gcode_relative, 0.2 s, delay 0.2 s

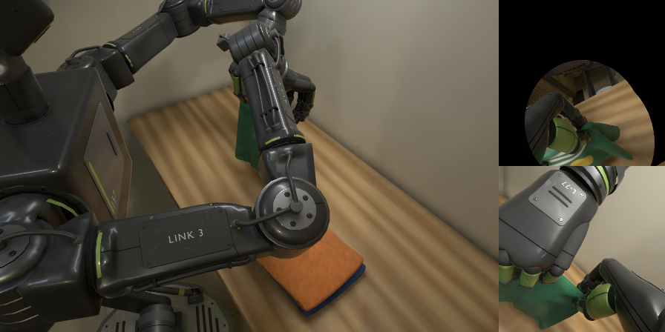R 453 136 237, 0 1 -100, 86 51 1, 3, tips 16 33 125, 22 51 126, 3 51 126, -13 47 122, -27 49 110. L 382 233 238, 1 1 -100, 86 51 1, 3, tips 14 -33 125, 22 -51 126, 6 -51 126, -13 -48 122, -27 -49 110. Base. Camera 275 -462 661, 11 73 -68, 98 -19 -5

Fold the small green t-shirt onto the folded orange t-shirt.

T1 G91 G1 X1.4 Y-1.9 Z6.4 A0.0 B-0.2 C5.0 S0.0
T2 G91 G1 X-6.2 Y-9.7 Z7.4 A0.1 B0.1 C4.9 S0.0
